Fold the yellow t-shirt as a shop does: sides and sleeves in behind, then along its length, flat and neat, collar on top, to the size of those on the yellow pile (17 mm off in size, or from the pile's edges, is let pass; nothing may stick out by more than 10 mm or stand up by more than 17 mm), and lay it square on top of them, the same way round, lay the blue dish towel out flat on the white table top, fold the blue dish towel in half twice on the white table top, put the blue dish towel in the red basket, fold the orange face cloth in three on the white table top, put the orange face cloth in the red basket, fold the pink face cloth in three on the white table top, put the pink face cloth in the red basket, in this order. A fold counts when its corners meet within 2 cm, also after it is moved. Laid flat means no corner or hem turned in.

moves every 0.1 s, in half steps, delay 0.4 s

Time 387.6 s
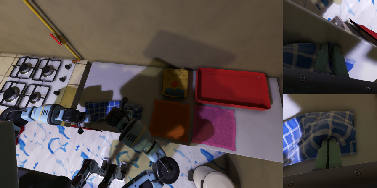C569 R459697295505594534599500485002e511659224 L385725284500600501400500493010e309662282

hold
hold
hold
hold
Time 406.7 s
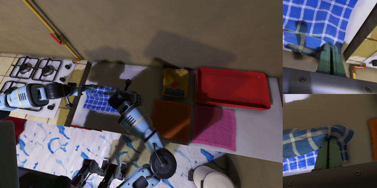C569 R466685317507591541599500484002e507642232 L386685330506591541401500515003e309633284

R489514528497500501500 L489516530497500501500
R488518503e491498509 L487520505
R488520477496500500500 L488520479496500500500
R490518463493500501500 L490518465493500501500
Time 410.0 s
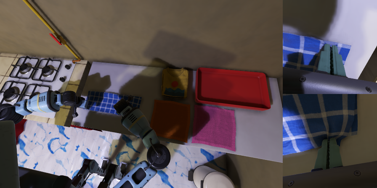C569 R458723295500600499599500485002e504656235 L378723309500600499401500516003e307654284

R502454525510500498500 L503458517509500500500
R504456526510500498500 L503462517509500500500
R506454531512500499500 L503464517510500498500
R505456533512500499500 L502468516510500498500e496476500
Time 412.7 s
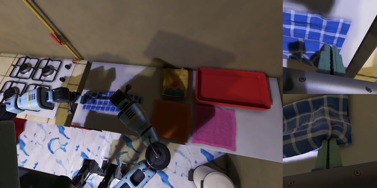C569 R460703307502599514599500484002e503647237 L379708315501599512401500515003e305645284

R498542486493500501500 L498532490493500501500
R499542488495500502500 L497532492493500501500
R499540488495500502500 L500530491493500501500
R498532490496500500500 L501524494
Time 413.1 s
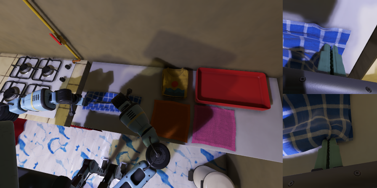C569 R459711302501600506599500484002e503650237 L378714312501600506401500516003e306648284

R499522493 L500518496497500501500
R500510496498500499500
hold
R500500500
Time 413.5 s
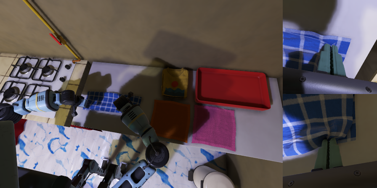C569 R459720300500600501599500484002e502654237 L378721310500600501401500516003e307652284

hold
hold
R502502501500500500524 L497502501500500500523
R504504500 L494504499
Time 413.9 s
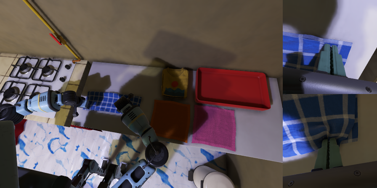C569 R459723298500600499599500485002e502656237 L378723310499600500401499516003e307654284

R508504497 L491506500
R511506496 L490506502
R510506498 L491504500
L493502501
R503500499 L497502501
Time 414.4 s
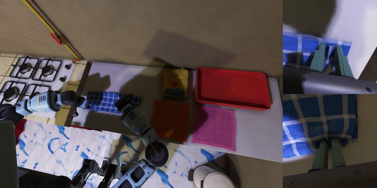C569 R459723299500600499599500485016e502656237 L377723310499600500401499516026e307654284

hold
hold
hold
R507502499 L495500502
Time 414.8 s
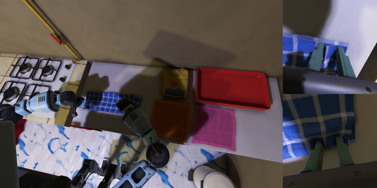C569 R461724298500600499599500485026e503656236 L376724310499600500401499516026e305654283

R514500498 L488500501
R523500497 L481500503
R528500497 L477500503
R528502495 L476500505
R528500495 L476500505
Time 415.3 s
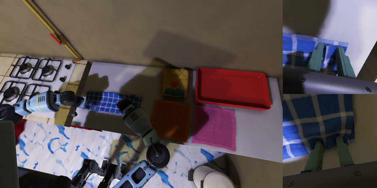C569 R462724298500600499599500485026e503656235 L375724310499600500401499516026e305654283

R530500496e512490488 L476500505e481492498
R530498496 L474500504
R528494497 L477496503
R523490497 L477492503
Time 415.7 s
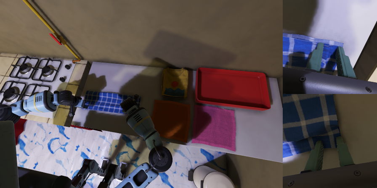C569 R467724297500600499599500485026e505656233 L371724311500600500401500516026e301654283

R515482496 L485482504
R506476496 L493476506
R497474497 L500472504
R493474497 L504472506
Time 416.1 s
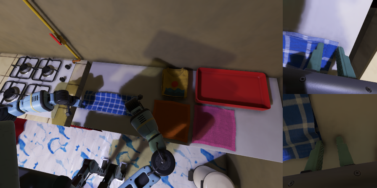C569 R474724296500600499599500485026e508654230 L365724312500600500401500516026e297653282

R491472496 L506472505
R491474496 L508476506
R490480498 L506480505
R494486499 L505486504
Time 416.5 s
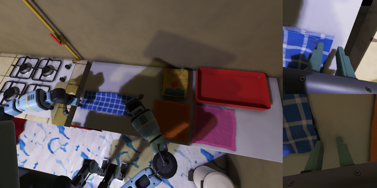C569 R475719295500600500599500485026e509653228 L364718313499600500401500516026e295651282

L501492503
R498498499
L500500500
R500500500
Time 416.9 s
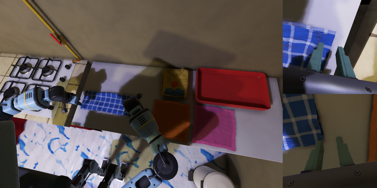C569 R473714294500600500599500485026e510651228 L365714314499600500401499516026e296649282

hold
L501506498
L502512496
L502518496
L502522495
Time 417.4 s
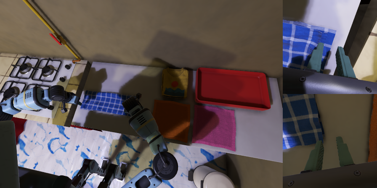C569 R472713294500600499599500485026e510651228 L365713314499600500401499516026e296648282

L502524495e503508499
L502524495e503506499
L499524497e500506500
L496524498
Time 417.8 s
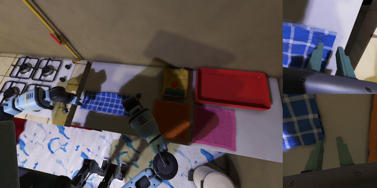C569 R472713294500600499599500485026e510651228 L365716313499600500401499516026e296649282

L493522501
L493520501
L494518499
L496512500
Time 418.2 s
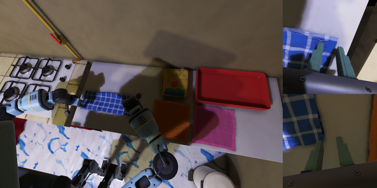C569 R472713294500600499599500485026e510650228 L366721312499600500401499516026e297651282

L496512500
hold
hold
hold
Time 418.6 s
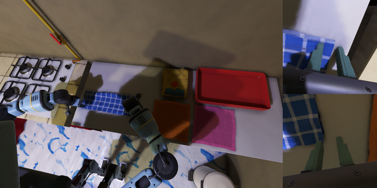C569 R472713294500600499599500485026e510651228 L365724313500600500401500516026e296653282

hold
L496500500
L497488501
L502472505
L511460509
L517456512
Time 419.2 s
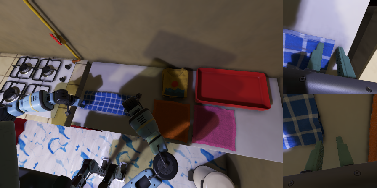C569 R472713294500600499599500485026e510651228 L365724313501600500401501516026e296653282

L517458512
L512468512
L507478508
L505490502
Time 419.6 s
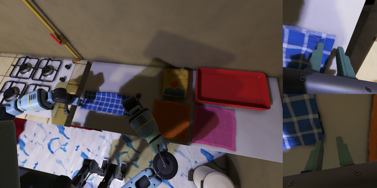C569 R472713294500600499599500485026e510651228 L365719314500600500401500516026e296651282

L502496501
hold
hold
hold
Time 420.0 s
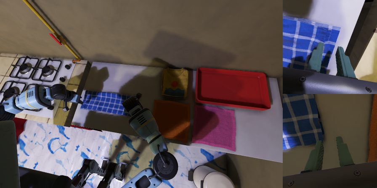C569 R472713294500600499599500485026e510651228 L368712316499600500401500516026e299648283

B501496500
B504489500
B507481500
B509474500
B510470500
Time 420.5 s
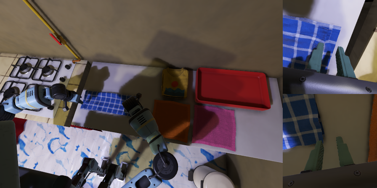C569 R472713294500600499599500485026e510651228 L368712316499600500401500516026e299648283

B510468500
B510469499
B509472499
B508476500
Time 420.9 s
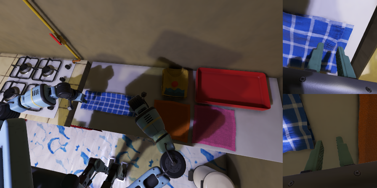C569 R482713296500600499599500485026e517651230 L377712318499600500401500516026e307648285

B505483500
B503491500
hold
hold
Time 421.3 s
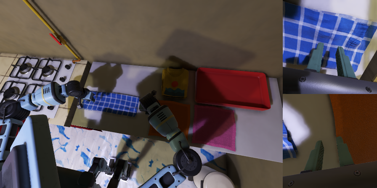C569 R496713298500600499599500484026e531651232 L391712320499600500401499516026e321648287

hold
hold
hold
hold
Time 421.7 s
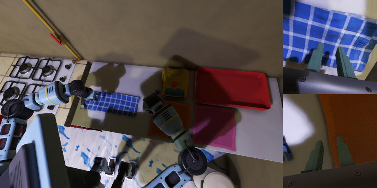C569 R499713299500600499599500484026e536651232 L395712320499600500401499516026e326648288

hold
R480500500502500501518 L505500504500500500518
R457498498 L509500509497500501500
R435496499503500499500 L511500514496500500500
R421496500505500498500 L514498517496500500500
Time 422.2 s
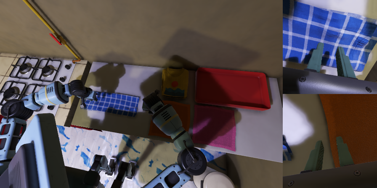C569 R499713299500600499599500485026e536651232 L394712320499600500401499516026e326648288

R413498498 L518498519496500500500
R414498496504500500500e471500535 L518498519496500500500
R413496498506500501500e468498536 L518500519
R413496498506500501500e462500540 L519498517497500501500
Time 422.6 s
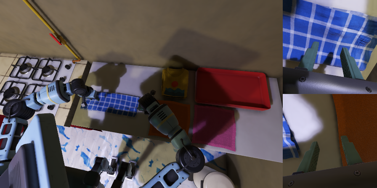C569 R491713299500600501599500484044e534651235 L396712322499600498401499516044e329648288

R412498500504500500500 L519500517496500500500
R414498501504500500500 L520500518496500500500
R413498503504500500500 L521502516
R415500503 L523502513497498501500
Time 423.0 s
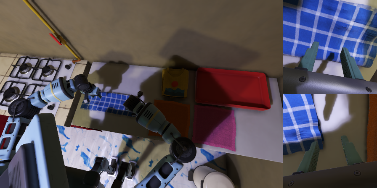C569 R472712298501600505599500484044e527652243 L400711326499600495401500516044e335649289

R413502507502500501500e437500542 L526502512
R413504509504498502500 L531504510498500499500
R414506511 L533506509
R415508514 L537510506
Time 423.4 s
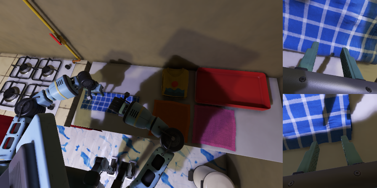C569 R456712298502600508599500484044e517653253 L403711330499600492401500516044e343649289

R416508517 L540510505
R420508517 L540510503
R436508515 L532506501
R456506511e455496513 L522504501
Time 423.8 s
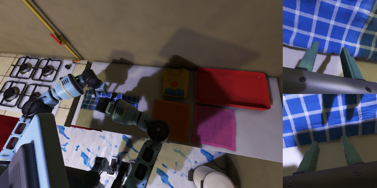C569 R435713301501599510599500485044e503654261 L410712332499599490401500515044e352650288

R478504505e478496505 L511502500
hold
hold
hold
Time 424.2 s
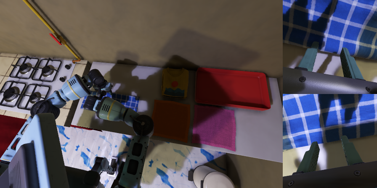C569 R418714304502600510599500485044e487656267 L418714333499599490401500515044e363652286

R499508502 L499510502
R497520503 L499522502
R497532503 L499534502
R497538503 L499538502
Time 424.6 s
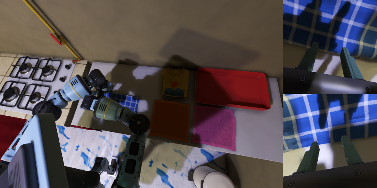C569 R415715305501599510599500485044e484656267 L420715333499599490401500515044e365652286

R497534501 L500532500
R498522499 L500522500
R500510500 L500510500
R500504500
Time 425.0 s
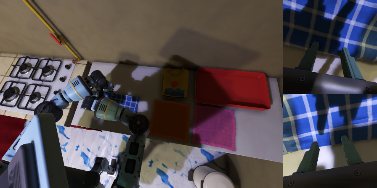C569 R415719305501599510599500485044e483658267 L420719333499599490401500515044e366654285

hold
hold
hold
R500502500 L500504500
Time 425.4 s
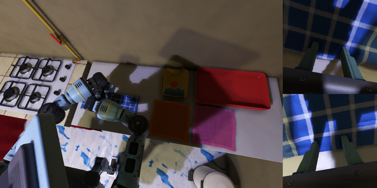C569 R415724306501599510599500485044e482661267 L420724333499599490401500515044e367657284

R500506500 L500506500
R500508500 L501508498
R499508502 L499508497
R499510502 L498510499
hold
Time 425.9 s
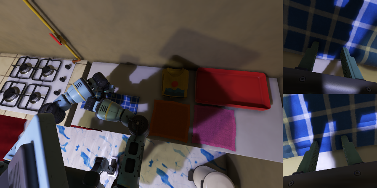C569 R415724306501599510599500485044e482661267 L420724333499599490401500515044e367657284

R500508500
hold
hold
R500508500500500500497 L500510500499500502497
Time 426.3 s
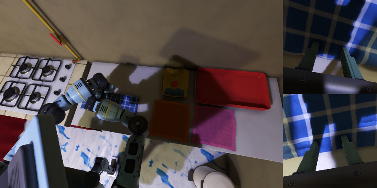C569 R415725306501599510599500485044e482661266 L420725333499600490401500515044e367658284

R499508502500500500496
L498508499497500501497
R502508501500500500497
L498508499500500500497
R500508500500500500497
L497510501499500502497
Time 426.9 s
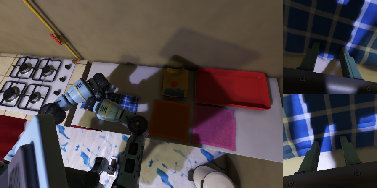C569 R414725306502599510599500485041e482662267 L420725333499600490401500515041e368658284

R500508500500500500497
L498508499499500502497
R500508500500500500497
L498510499498500499497
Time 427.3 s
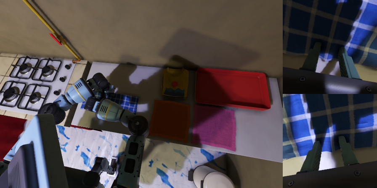C569 R414725306502599510599500485035e482662267 L420725333499600490401501515035e367658284

R502508501500500500497
L497508501499500502497
R499508502500500500497
L498510499499500502497
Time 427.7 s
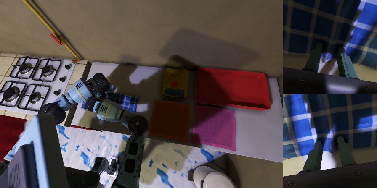C569 R414725306502599511599500485030e482662267 L420725333498600490401500515030e368658284

R500508500500500500497
L498510499500500500497
R502510501498500499497
L497508501497500501497
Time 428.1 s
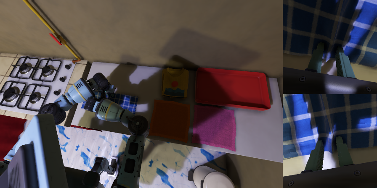C569 R414725306502599511599500485025e482662267 L420725333498599490401500516024e368658284

R500508500500500500497
L498510499500500500497
R500508500500500500497 L498510499500500500500
L498510499499500502497
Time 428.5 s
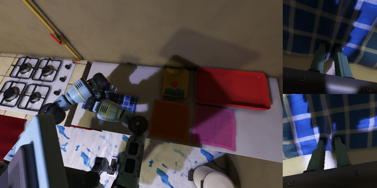C569 R414725306502599510599500485020e482662267 L420725333499600491401500516019e367658284

R502508501500500500497 L498508499
L498510499500500500497
R500510500500500500497
L496508500497500501497
